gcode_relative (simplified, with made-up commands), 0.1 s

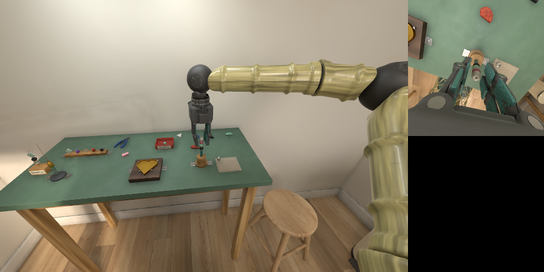R 656 -76 132, 0 0 -100, 8 -100 0, 30. Camera 139 -13 468, 84 -12 -53, -14 -99 0

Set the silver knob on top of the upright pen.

G91 G1 X0.0 Y0.0 Z0.0 A0.0 B0.0 C0.0 S30.9
